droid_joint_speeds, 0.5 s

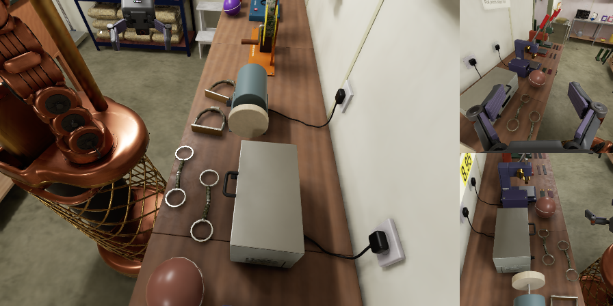R joints -65 -1 -12 28 -44 36 -72, 337 83 445, 52 -82 -24, -82 -56 11, 96. Torso joints 618. Camera 690 -316 714, -21 57 -80, 94 35 0

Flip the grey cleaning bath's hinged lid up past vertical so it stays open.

[-0.01, 0.00, 0.00, 0.01, 0.02, -0.01, 0.04, 0.00, -0.090]
